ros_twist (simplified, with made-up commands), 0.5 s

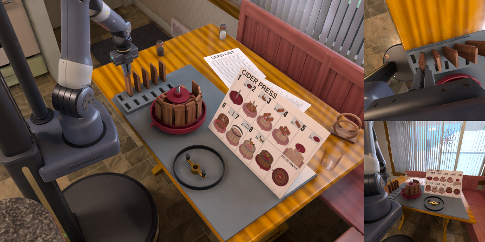R 330 238 904, 0 0 -100, 99 15 0, 7. Base. Camera -15 -916 1862, 32 60 -73, 88 -48 0

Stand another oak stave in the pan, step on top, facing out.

twist: {linear: {x: 0.040, y: -0.130, z: 0.087}, angular: {x: 0.00, y: 0.00, z: -0.47}}
gripper: {position: 0.000}
cmd_vel: {linear: {x: 0.000, y: 0.000}, angular: {z: 0.000}}
